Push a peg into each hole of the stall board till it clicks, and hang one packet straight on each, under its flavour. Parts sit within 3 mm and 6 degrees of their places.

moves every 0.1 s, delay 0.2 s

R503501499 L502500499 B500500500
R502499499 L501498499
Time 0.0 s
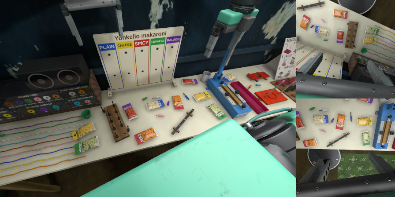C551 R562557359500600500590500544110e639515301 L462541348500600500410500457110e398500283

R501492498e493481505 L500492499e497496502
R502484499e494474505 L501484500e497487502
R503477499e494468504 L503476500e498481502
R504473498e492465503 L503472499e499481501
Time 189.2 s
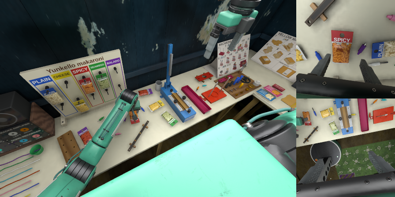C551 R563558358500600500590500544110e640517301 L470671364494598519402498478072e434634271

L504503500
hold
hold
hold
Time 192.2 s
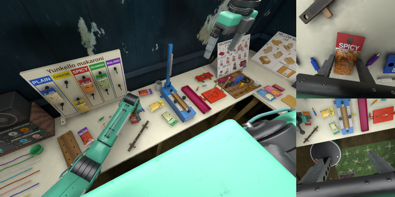C551 R563558358500600500590500544110e640517301 L472684367496599517404501472054e439634272

L501501499500500500500
L501501499500500500497
hold
L501499499
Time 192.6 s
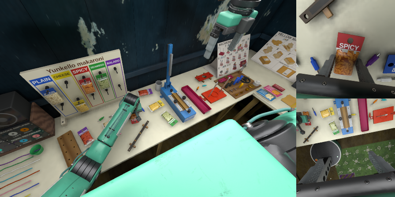C551 R563558358500600500590500544110e640517301 L472684367495598517404500471051e439634272

L501495499
L502489498500501500500
L501483497
L500478497501503501500
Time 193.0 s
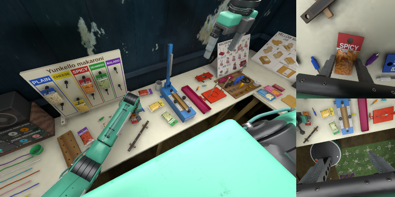C551 R563558358500600500590500544110e640517301 L472682367495599516404500471050e439634272

L497477498501506503500
L495479498502510504500
L492483499504513505500
L490487498504516507500
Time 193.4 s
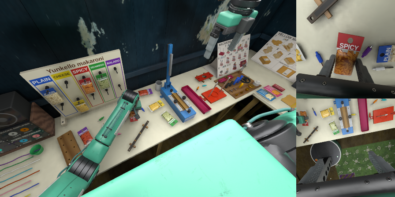C551 R563558358500600500590500544110e640517301 L471674366494598518403499475050e437633272

L489490499504517508500
L489491499504517508500e474495501
L489491499504517508500
L489491498504517509500
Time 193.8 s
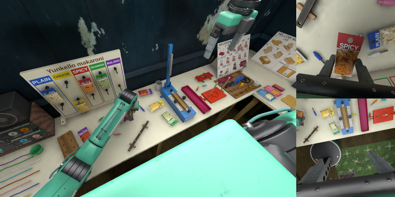C551 R563558358500600500590500544110e640517301 L466668366490596526401489500050e430633272

L489492498504517510500
L490493498504517510500
L490494498504517510500
L489494497503516511500
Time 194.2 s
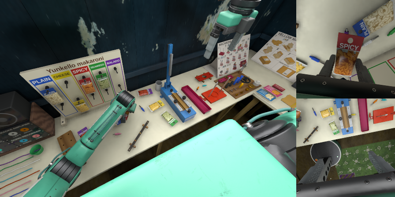C551 R563558358500600500590500544110e640517301 L462664365485593534405477520050e420631271

L489494497503516511500
L490495498503516511500
L489496498503516512500
L489496498503515512500
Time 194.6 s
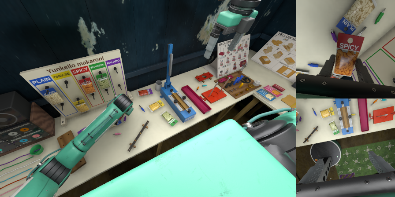C551 R563558358500600500590500544110e640517301 L456661364480588544419460543050e412629270

L490496497502515512500
L490496497502515513500
L490496497502514514500
L490497498502514514500
